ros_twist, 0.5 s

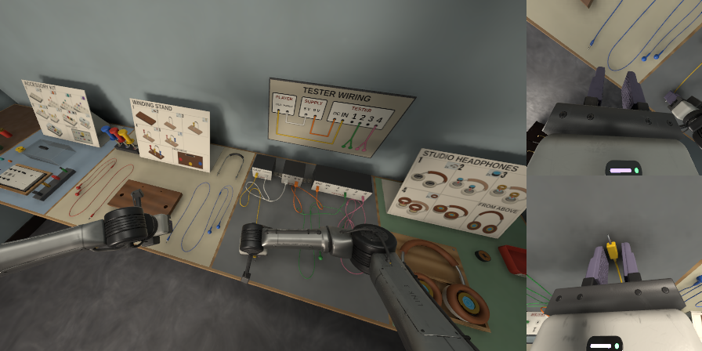R 389 32 15, 0 0 -100, 3 100 0, 24. L 423 322 179, 30 7 -95, 26 -97 1, 30. Base. Head 0 54. Camera 233 0 735, 58 0 -81, 0 -100 0

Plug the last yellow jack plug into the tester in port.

right_twist: {linear: {x: 0.000, y: 0.000, z: 0.000}, angular: {x: 0.00, y: 0.00, z: 0.00}}
right_gripper: {position: 0.000}
left_twist: {linear: {x: 0.000, y: 0.000, z: 0.000}, angular: {x: 0.00, y: 0.00, z: 0.00}}
left_gripper: {position: 0.030}
cmd_vel: {linear: {x: 0.000, y: 0.000}, angular: {z: 0.000}}
head: {pan: 0.00, tilt: 0.00}
